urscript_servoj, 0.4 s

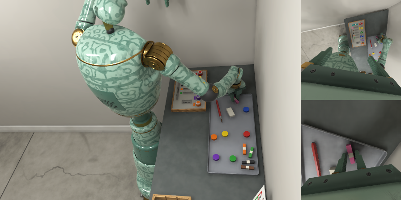R joints 12 38 -17 67 67 -86 -30, 369 -447 23, 0 1 -100, 81 -58 -1, 26. L joints 135 2 -95 78 -87 118 -143, 345 -48 637, 0 0 -100, 0 -100 0, 110. Torso joints 521. Base. Camera -741 -917 1390, 48 51 -72, 53 -82 -23
servoj([0.2081, 0.6573, -0.3042, 1.1761, 1.1694, -1.5044, -0.5306]) # right
rq_move(195) # right
servoj([2.3484, 0.0370, -1.6540, 1.3632, -1.5184, 2.0657, -2.5034]) # left
rq_move(0) # left
set_torso([0.521])
set_base([0.000, 0.000, 0.0000])

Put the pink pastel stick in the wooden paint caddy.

servoj([0.2105, 0.6557, -0.3048, 1.1703, 1.1672, -1.5006, -0.5347]) # right
rq_move(237) # right
